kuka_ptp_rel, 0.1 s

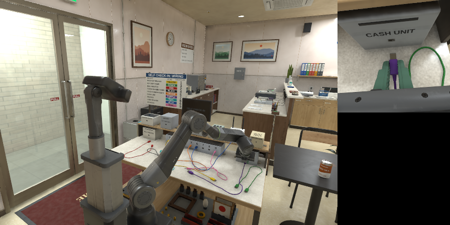R joints 33 48 55 30 46 -49, 689 -385 47, 64 1 -77, 1 -100 -1, 14. Torso joints 331. Base. Camera -555 -516 656, 83 50 -24, 51 -86 2

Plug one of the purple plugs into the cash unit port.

PTP_REL {A1 0.05, A2 0.06, A3 -0.12, A4 0.14, A5 0.23, A6 -0.30}
GRIP(0.0)
